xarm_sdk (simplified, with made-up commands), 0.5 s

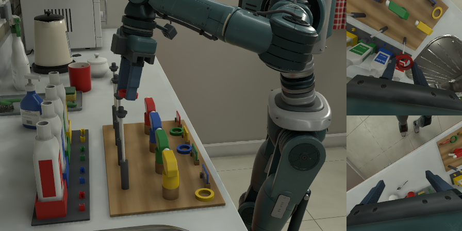R 371 -190 317, 0 0 -100, 0 100 0, 110. L 388 458 244, 19 12 -97, -55 83 0, 41. Base. Camera 166 1354 569, 13 -91 -38, -99 -14 0
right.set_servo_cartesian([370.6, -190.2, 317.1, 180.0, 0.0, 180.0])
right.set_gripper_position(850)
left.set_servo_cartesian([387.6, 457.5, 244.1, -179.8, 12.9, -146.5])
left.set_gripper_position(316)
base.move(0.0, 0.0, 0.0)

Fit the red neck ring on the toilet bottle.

right.set_servo_cartesian([370.6, -190.1, 317.2, 180.0, 0.0, 180.0])
left.set_servo_cartesian([505.1, 529.6, 248.0, -179.7, 22.4, -136.3])
left.set_gripper_position(239)
